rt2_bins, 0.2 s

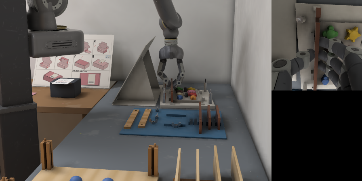R 662 55 75, 4 0 -100, 78 -63 3, 3, tips 0 -14 175, 30 11 178, 0 12 178, -30 12 178. Base. Camera -451 -1319 453, 54 81 -23, 83 -55 -1

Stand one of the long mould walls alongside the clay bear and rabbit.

0 127 127 126 128 128 128 255 128 128 128 128 128 128 128 128 128 128 128 128 128 128 128
